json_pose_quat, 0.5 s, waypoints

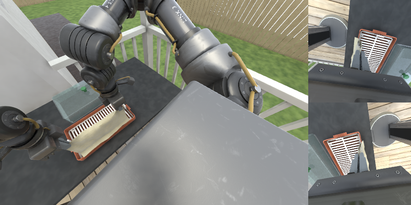R 377 -115 199, 1 0 -100, -100 7 -1, 3. L 393 124 198, 1 0 -100, 100 -7 1, 3. Base. Camera 97 -51 615, 37 -39 -84, -73 -68 0
{"right": {"position": [0.377, -0.115, 0.199], "rotation": [0.004, -0.682, 0.731, -0.003], "gripper": 0.003}, "left": {"position": [0.393, 0.124, 0.198], "rotation": [0.003, 0.732, 0.681, 0.001], "gripper": 0.003}, "base": [0.000, 0.000, 0.000]}

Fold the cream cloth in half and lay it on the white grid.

{"right": {"position": [0.344, -0.112, 0.174], "rotation": [0.002, -0.683, 0.731, 0.000], "gripper": 0.006}, "left": {"position": [0.360, 0.126, 0.173], "rotation": [-0.001, 0.733, 0.681, 0.002], "gripper": 0.004}}
